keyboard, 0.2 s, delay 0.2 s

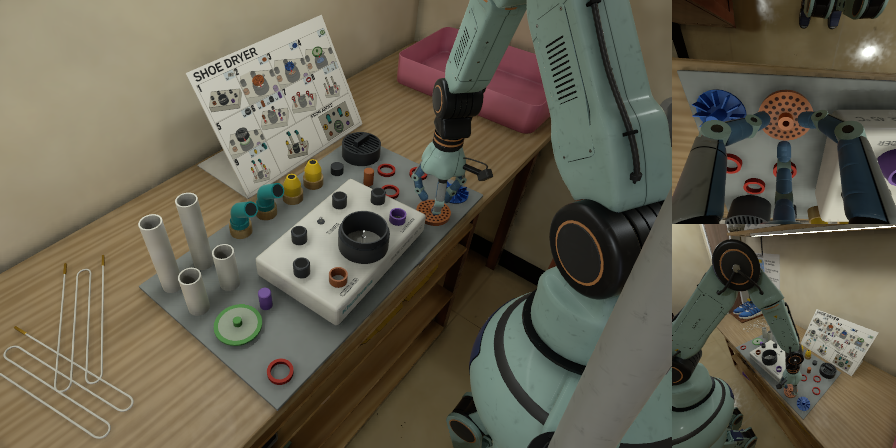R 224 708 798, 0 100 0, -92 0 -38, 37, tips 0 -27 147, 23 13 147, -23 13 147. Base. Camera 756, 0 70 71, 100 -1 0

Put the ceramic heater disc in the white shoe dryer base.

> a1 f2 x16 thumb 0 5 0 index -2 -2 0 middle 2 -2 0
